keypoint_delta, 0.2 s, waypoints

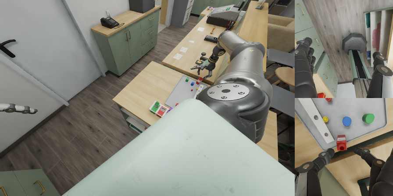R 474 609 628, -2 100 2, -60 -3 80, 41, tips 0 -30 145, 23 103 129, 0 28 147, -23 102 129. L -482 325 108, 0 100 0, 79 0 62, 126, tips 0 76 145, 23 -74 147, 0 -74 147, -23 -74 147. Base. Head -38 57. Camera 1578, 0 84 54, 100 0 0

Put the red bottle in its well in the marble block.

R504504502505500496501500504t500500500i500500500m500500500r500499500 L499500500501500500501501500 B500500500
